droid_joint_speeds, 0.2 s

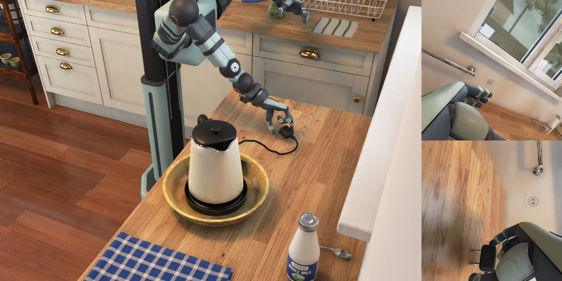R joints 148 31 -5 116 -4 22 -77, 556 -337 34, 40 -41 -82, 81 57 11, 31, tips 12 10 104, 12 72 105, 6 36 62, -8 34 55. L joints 143 63 50 137 4 17 23, 451 52 268, 11 -99 -10, -99 -11 5, 81, tips 13 10 103, 18 -89 104, 3 -89 105, -11 -90 102. Torso joints 687. Camera 893 -1556 951, -35 71 -61, 91 42 -3

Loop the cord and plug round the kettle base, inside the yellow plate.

[0.05, 0.21, -0.02, -0.45, -0.06, -1.12, 0.31, 0.63, 0.000, 0.000, 0.000, 0.003, -0.005, 0.000, 0.000, 0.000, 0.000, 0.000, 0.000, 0.000, 0.00, 0.00, 0.00, 0.00, 0.00, 0.00, 0.00, 0.00, 0.000, 0.000, 0.000, 0.000, 0.000, 0.000, 0.000, 0.000, 0.000, 0.000, 0.000, 0.000, 0.000]
